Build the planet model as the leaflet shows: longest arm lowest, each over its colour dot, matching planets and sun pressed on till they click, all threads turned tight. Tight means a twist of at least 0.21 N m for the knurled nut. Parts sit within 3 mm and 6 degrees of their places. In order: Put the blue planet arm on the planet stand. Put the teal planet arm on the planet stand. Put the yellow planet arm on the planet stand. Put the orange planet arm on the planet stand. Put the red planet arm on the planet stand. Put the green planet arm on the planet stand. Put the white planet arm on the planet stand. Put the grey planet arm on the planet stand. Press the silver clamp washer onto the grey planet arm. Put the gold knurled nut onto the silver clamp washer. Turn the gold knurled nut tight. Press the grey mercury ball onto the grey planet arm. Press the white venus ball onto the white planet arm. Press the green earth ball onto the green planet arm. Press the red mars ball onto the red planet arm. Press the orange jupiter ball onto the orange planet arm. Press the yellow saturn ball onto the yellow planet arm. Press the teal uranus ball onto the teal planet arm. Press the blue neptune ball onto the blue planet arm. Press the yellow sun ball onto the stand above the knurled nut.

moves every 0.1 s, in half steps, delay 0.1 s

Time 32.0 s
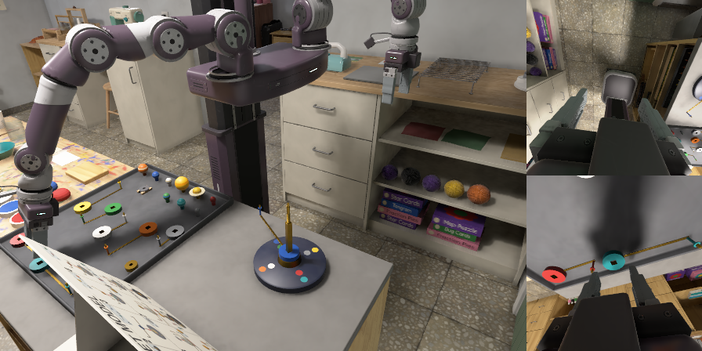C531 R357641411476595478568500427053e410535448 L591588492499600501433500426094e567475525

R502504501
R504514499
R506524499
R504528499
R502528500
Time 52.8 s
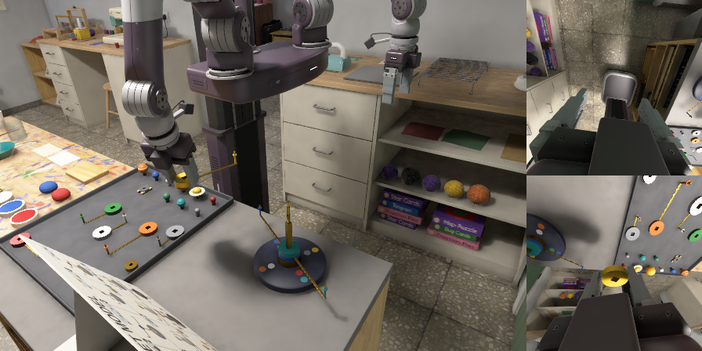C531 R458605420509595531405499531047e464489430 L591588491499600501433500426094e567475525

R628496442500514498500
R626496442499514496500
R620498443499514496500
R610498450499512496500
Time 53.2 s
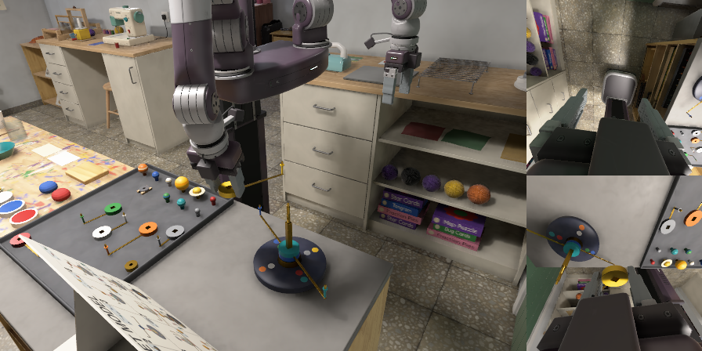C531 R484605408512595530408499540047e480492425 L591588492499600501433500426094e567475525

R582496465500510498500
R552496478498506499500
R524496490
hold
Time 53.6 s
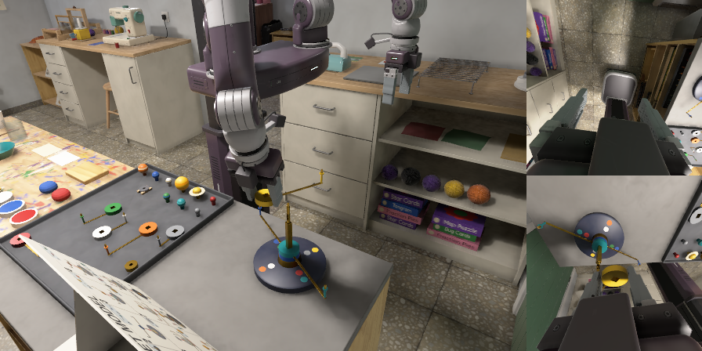C531 R499605400514595529411499545047e487495424 L591588491499600501433500426094e567475525

hold
hold
hold
hold
hold
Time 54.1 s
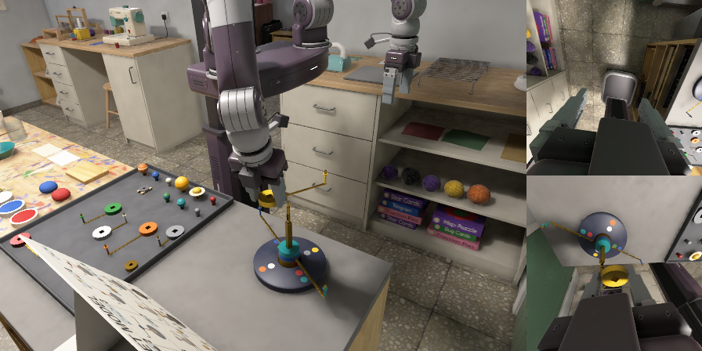C531 R499605400514595529411500545047e487495424 L591588492499600501433500426094e567475525

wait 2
R512498506 Le495508505
R524500507
R537500508
R538498506
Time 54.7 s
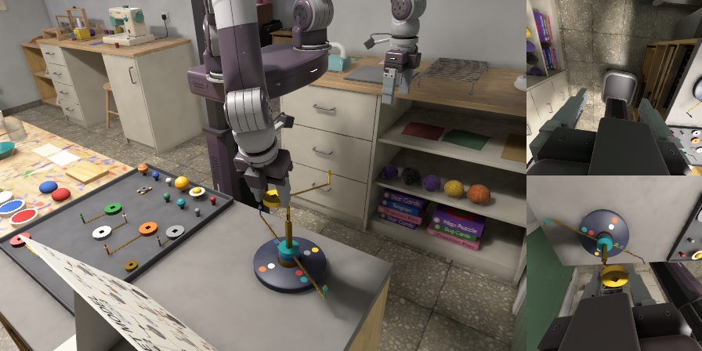C531 R504605401514595529411500545047e489496425 L591588492499600501433500426094e566476526

R532502505
R520504506
R509510504
R503518503
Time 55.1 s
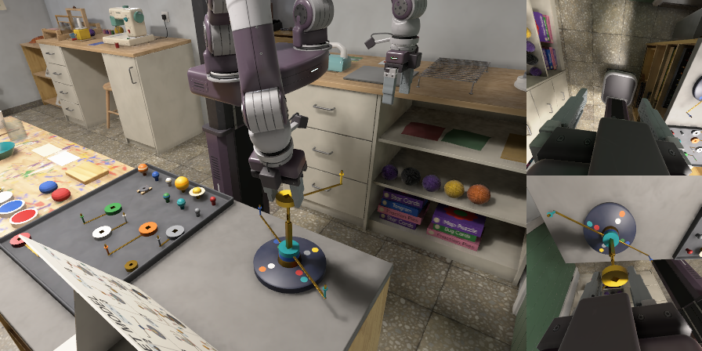C531 R509607401514595529411500545047e492497424 L591588491499600501433500426094e566476526

R499530504
R499538504
R499544502
R500544502
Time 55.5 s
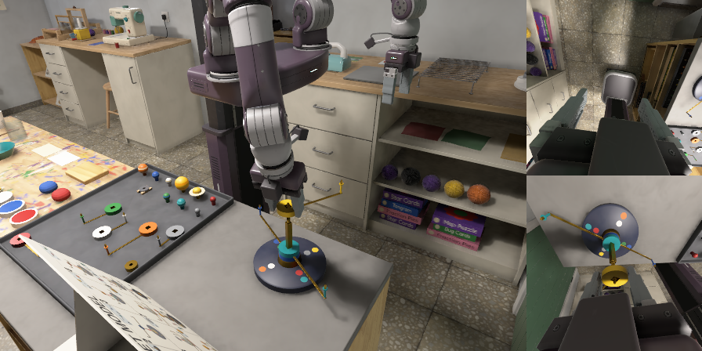C531 R509615401514595529411500545047e493503421 L591588492499600501433500426094e566476526

R500536502
R499524504
R499514504
R500508502
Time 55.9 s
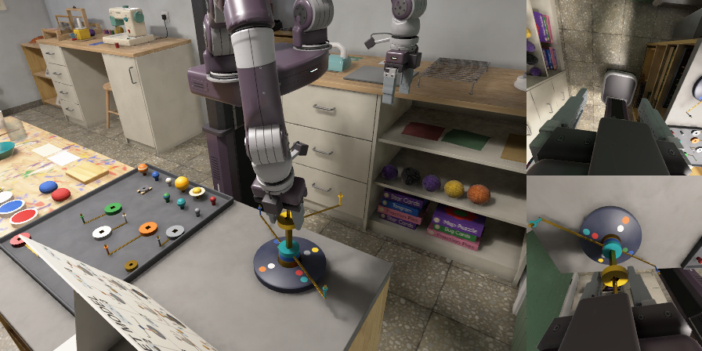C531 R509622401514595529411500545047e493508419 L591588491499600501433500426094e566476526

R499504504
R499500504
hold
hold
R499512504
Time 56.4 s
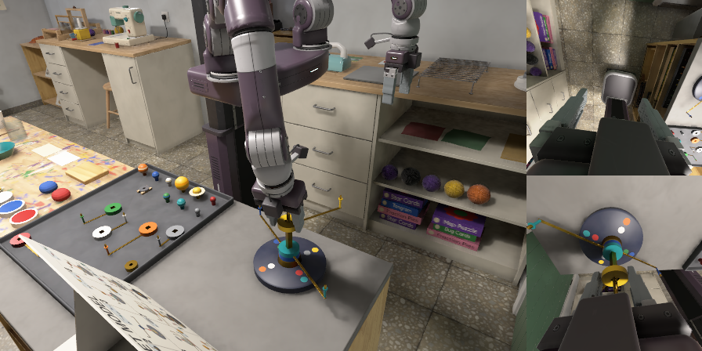C531 R509623401514595528411500545047e493509419 L591588491499600501433500426094e566476526

R499528504
R499540504
R499544504
R499546504
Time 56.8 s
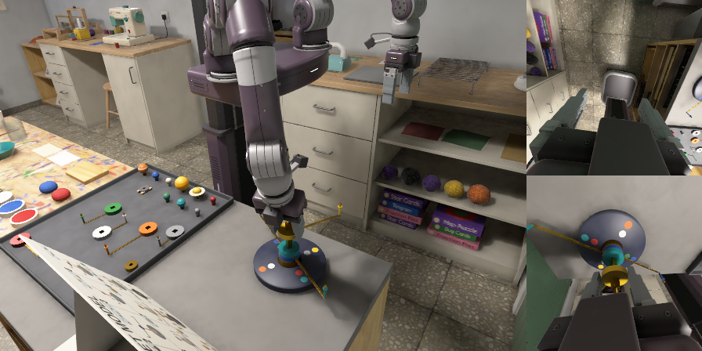C531 R509631401514595529411500545047e494516417 L591588491499600501433500426094e566476526

R499542504
R499532504
R499520504
hold
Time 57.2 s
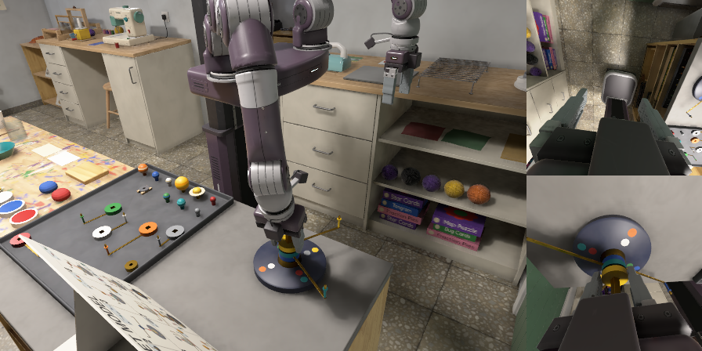C531 R509638401514595529411500545047e494521416 L591588491499600501433500426094e566476526

R499500504
hold
hold
R500496502500500500500
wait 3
R499498502500500500511
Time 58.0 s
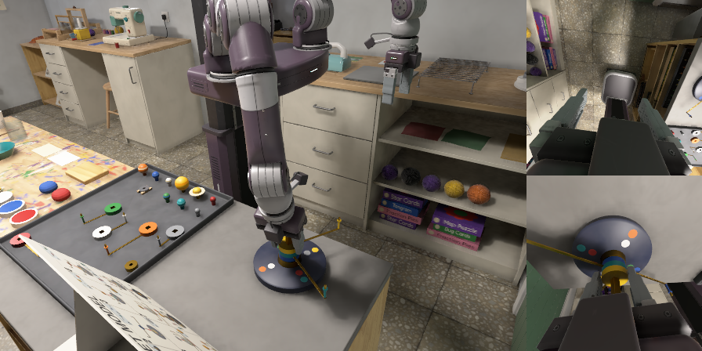C531 R509638401514595529411500545047e494523415 L591588492499600501433500426094e566476526

hold
hold
hold
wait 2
R501484504
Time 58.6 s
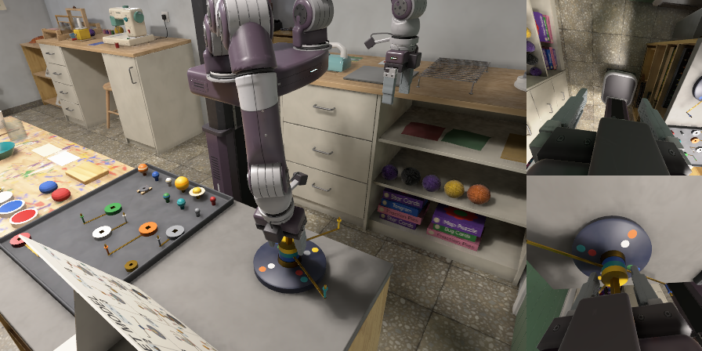C531 R509638401514595529411500545058e494523415 L591588492499600501433500426094e566476526

R501468504
R501440504
R499414502
R495392503500498500500
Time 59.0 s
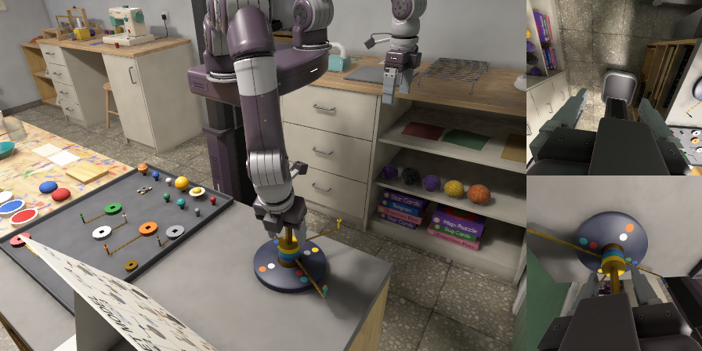C531 R509627401515595528411500545058e494513418 L591588491499600501433500426094e566476526

R485386508
R463388519502494500500
R435398529502490500500
R405424541502486501500
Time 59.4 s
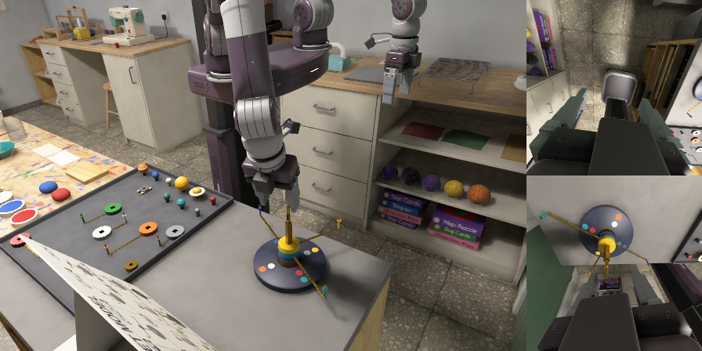C531 R501605404514595528409501542058e488494426 L591588492499600501433500426094e566476526

R386452549502484501500
R375476556502482501500
R373494556502482501500
R373510556502482501500
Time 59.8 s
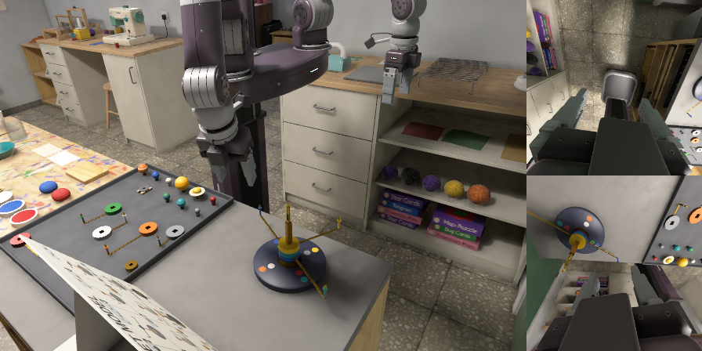C531 R477599414511595530405501531058e474486432 L591588492499600501433500426094e566476526

R375522554502482501500
R381544552500484502500
R387566551501484504500
R392582550501484504500
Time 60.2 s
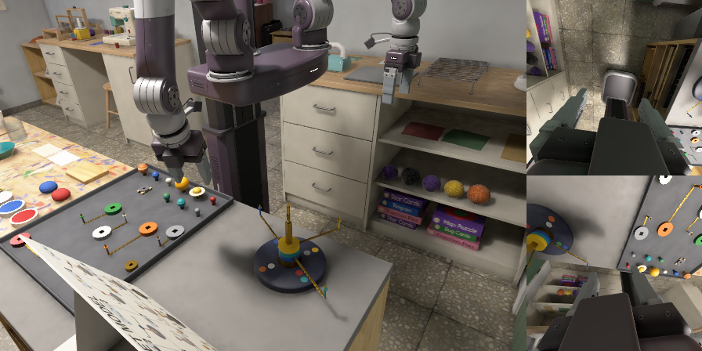C531 R452608424508595532402501520058e457491432 L591588492499600501433500426094e566476526

R397588544500484502500
R402590545500486502500
R404590545499486504500
R406590544499486504500
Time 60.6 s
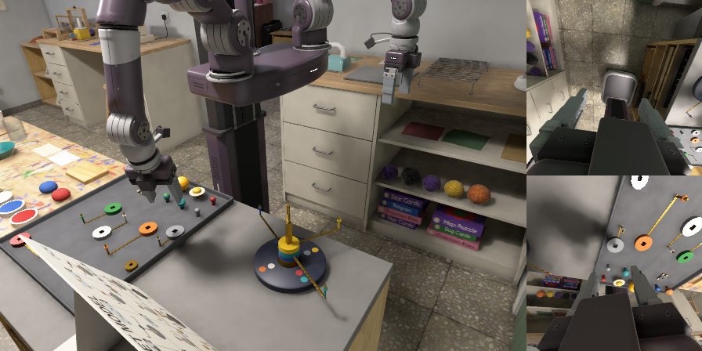C531 R431627433505594533401501511058e440507431 L591588491499600501433500426094e566476526

R411584539499486502500
R429564531499490502500
R454542521499492504500
R476520512
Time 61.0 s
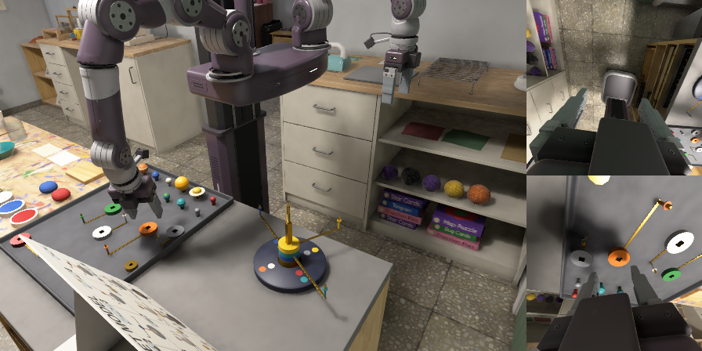C531 R416640439502595532400501504058e429520434 L591588492499600501433500426094e566476526

hold
hold
R500498502500500500500
hold
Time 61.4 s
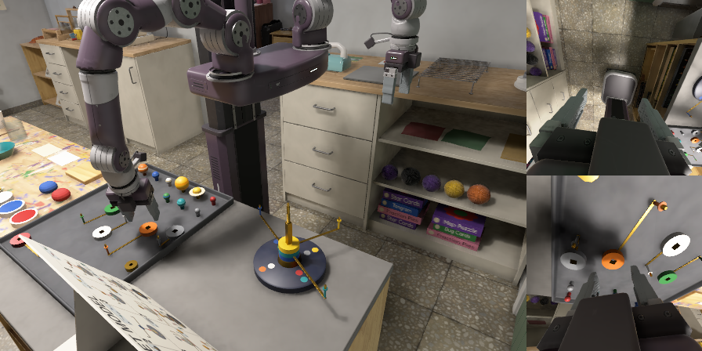C531 R415641439501595533400500503058e428521434 L591588492499600501433500426094e566476526

hold
R500514500
R502530500
R502542500
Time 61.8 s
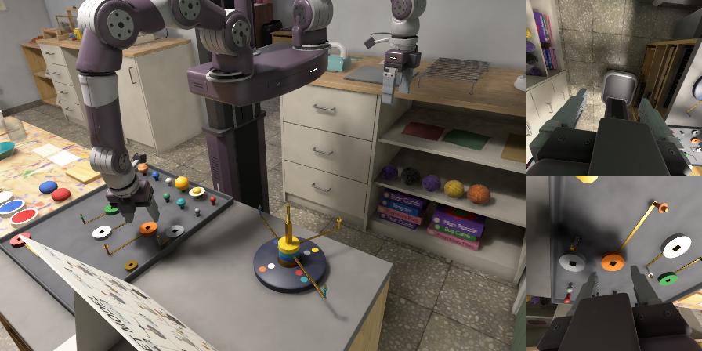C531 R415644439501594533400500503058e428524434 L591588492499600501433500426094e566476526

R502542500
R500534500
R500520502
R500508502
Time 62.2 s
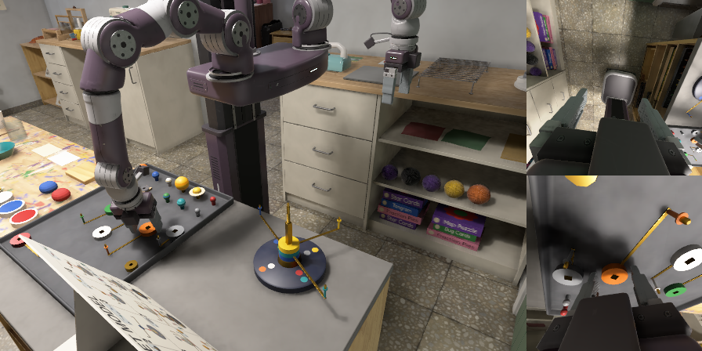C531 R415652439501594533400500503058e427531433 L591588492499600501433500426094e566476526

hold
hold
hold
R500498502500502500460
R500498502500502500460
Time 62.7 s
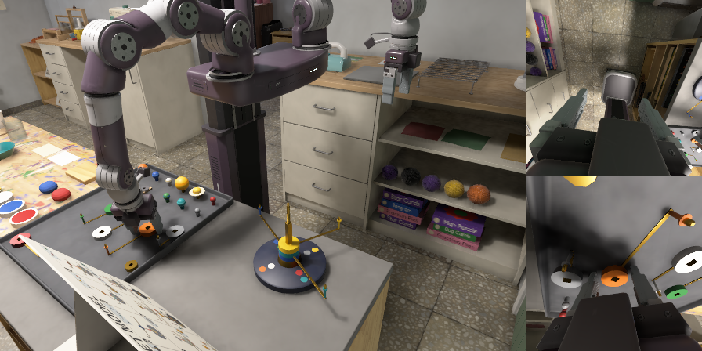C531 R415652439501594533400500503054e427531433 L591588492499600501433500426094e566476526

R500498502500500500460
R500498502498500500490
R500498502498500500490
R500498502500500500490
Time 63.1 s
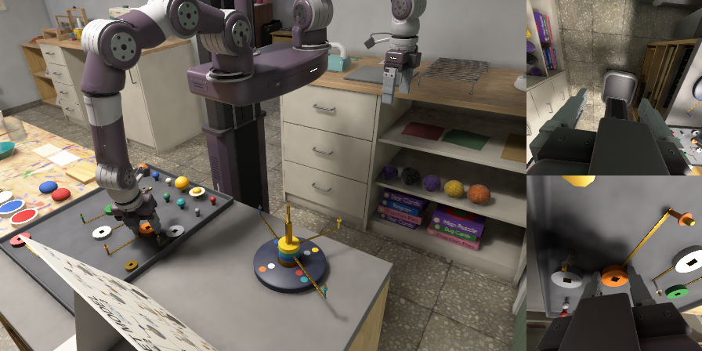C531 R415652439501595532400500504047e427531433 L591588492499600501433500426094e566476526

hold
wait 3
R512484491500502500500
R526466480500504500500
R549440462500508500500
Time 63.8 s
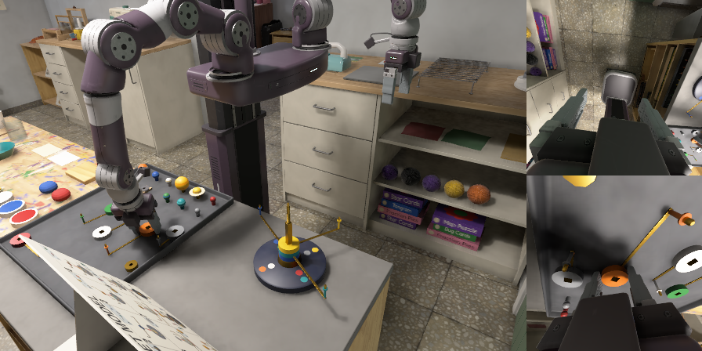C531 R417650437502595532400500504047e429528431 L591588492499600501433500426094e566476526

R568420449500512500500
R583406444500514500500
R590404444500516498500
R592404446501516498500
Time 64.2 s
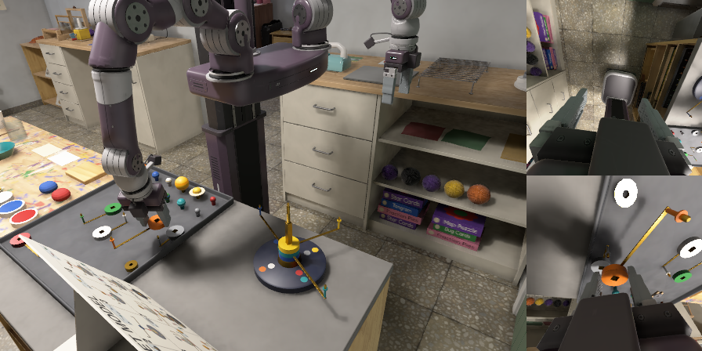C531 R431634427503595532401499512048e443512427 L591588492499600501433500426094e566476526

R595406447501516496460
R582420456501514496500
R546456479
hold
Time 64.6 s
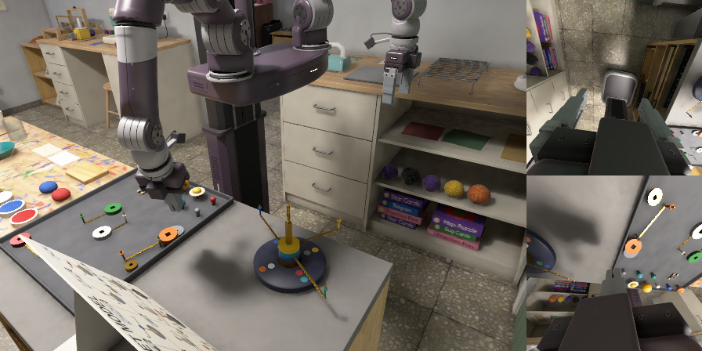C531 R449617417506595531402499522000e456500426 L591588492499600501433500426094e566476526

hold
R497500505498500500540
R492510508494502501540
R483524516490504502540
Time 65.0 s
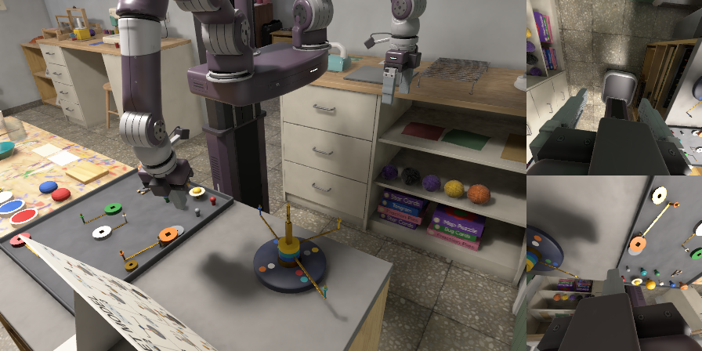C531 R449617417507595531403499522018e455501427 L591588491499600501433500426094e566476526

R466548529481510505526
R449568538471512509500
R441578545467514510500
R442574542468514512500
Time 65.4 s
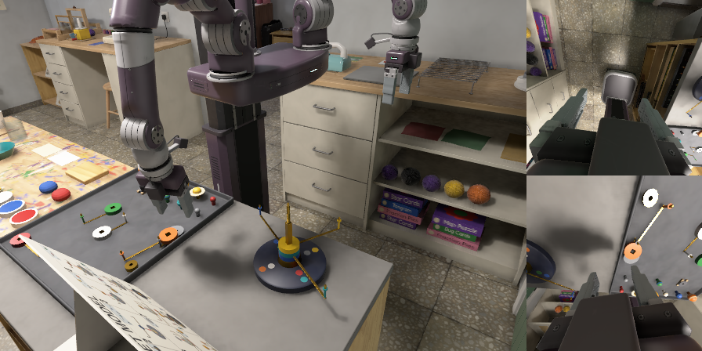C531 R441629423505599516404500529059e445507430 L591588492499600501433500426094e566476526

R457556535476512510500
R472534521483508506500
R486516509
hold
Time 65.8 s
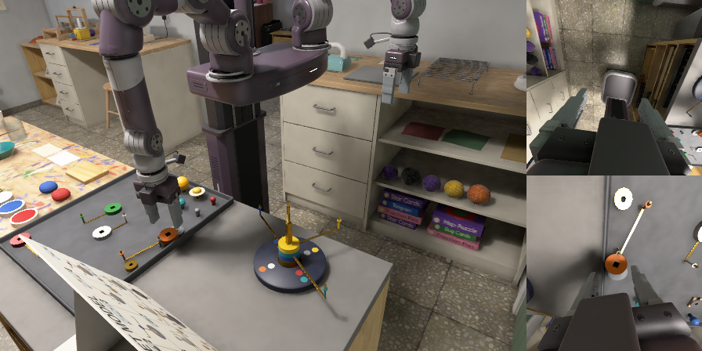C531 R433640429501600501407501536059e437514434 L591588492499600501433500426094e566476526

R498498500499500502500
hold
hold
hold
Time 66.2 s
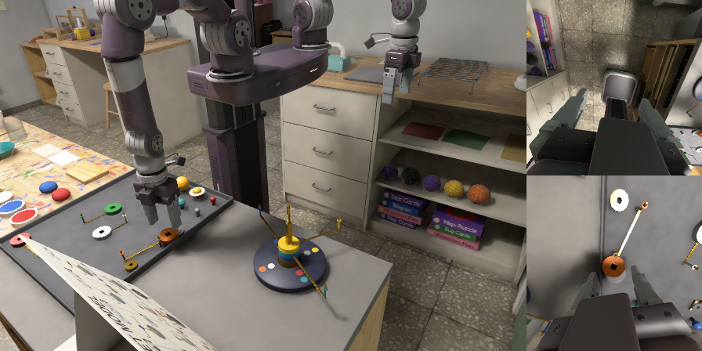C531 R432640428500600500407500536059e438514435 L591588492499600501433500426094e566476526

R502510501
R502524501
R502534501
R502534501
